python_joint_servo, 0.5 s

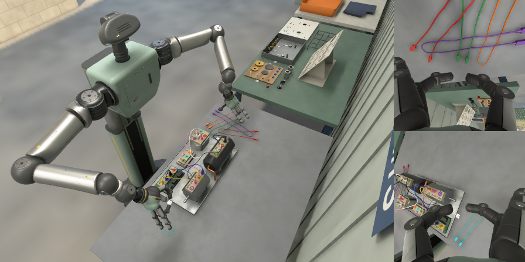R joints 81 85 -87 116 -47 10 -168, 521 -322 249, 40 49 -77, 42 -85 -32, 22, tips 0 -21 129, 23 101 131, 0 19 130, -23 103 129. L joints 96 69 -120 118 -71 -30 112, 445 431 119, 21 28 -94, -90 44 -7, 21, tips 0 20 129, 23 -101 131, 0 -18 131, -23 -103 129. Torso joints 820. Base. Camera 905 -640 1247, -38 54 -75, 84 55 -4
right.servo_j([1.406, 1.491, -1.519, 2.024, -0.821, 0.172, -2.932])
right.gripper.move(0.022)
right.move_thumb(0.000, -0.021, 0.129)
right.move_index(0.023, 0.101, 0.131)
right.move_middle(0.000, 0.019, 0.130)
right.move_ring(-0.023, 0.103, 0.129)
left.servo_j([1.672, 1.207, -2.097, 2.064, -1.233, -0.521, 1.963])
left.gripper.move(0.021)
left.move_thumb(0.000, 0.020, 0.129)
left.move_index(0.023, -0.101, 0.131)
left.move_middle(0.000, -0.018, 0.131)
left.move_ring(-0.023, -0.103, 0.129)
torso.move(0.820)
base.move(0.000, 0.000, 0.000)

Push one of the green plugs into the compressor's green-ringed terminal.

right.move_thumb(0.000, -0.020, 0.129)
right.move_index(0.023, 0.104, 0.128)
right.move_ring(-0.023, 0.103, 0.128)
left.servo_j([1.491, 1.190, -2.171, 1.885, -0.959, -0.749, 1.756])
left.move_thumb(0.000, 0.021, 0.129)
left.move_index(0.023, -0.103, 0.128)
